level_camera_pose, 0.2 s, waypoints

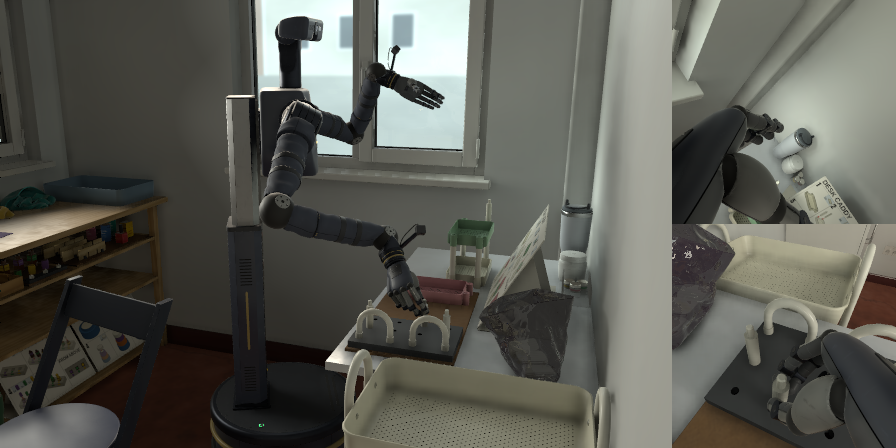R 226 617 1499, 54 83 -13, -23 -1 -97, 12, tips 15 35 124, 22 63 124, 4 61 122, -10 40 66, -22 39 60. L 327 107 2204, 48 33 -82, -79 -25 -56, 96, tips 15 12 123, 21 -106 124, 4 -106 125, -13 -107 122, -28 -104 102. Base. Camera 690, 0 25 97, 100 0 0
R556654625554583487477499403012t500500500i500500500m500500500r500500500l500500500 L582527801548533418421475444096t500500500i500500500m500500500r500500500l500500500 B500500500

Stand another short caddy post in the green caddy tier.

R556653625554583487477499403000t500507498i499497499m500496498r500499500 B500500499
